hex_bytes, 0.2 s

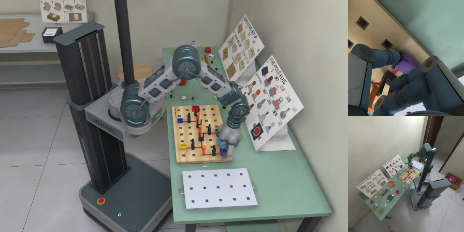R 231 1000 899, -12 99 -1, 6 0 -100, 33, tips 0 -26 157, -15 0 129, 0 27 157, 23 0 97. Base. Camera 1042, 0 66 75, 100 -1 0

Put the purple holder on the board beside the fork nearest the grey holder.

80680082A800800800D0D800800800800800800800800800800800800800800800
